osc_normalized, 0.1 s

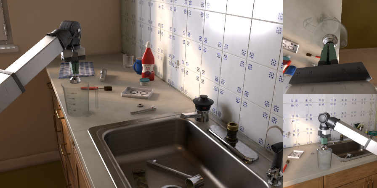R 192 840 207, 0 1 -100, -74 -67 -1, 3. Camera 813 -348 603, -24 90 -36, 97 25 0

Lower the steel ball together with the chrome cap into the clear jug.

[0.000, -0.010, -0.082, -0.011, 0.000, 0.007, 0.99]
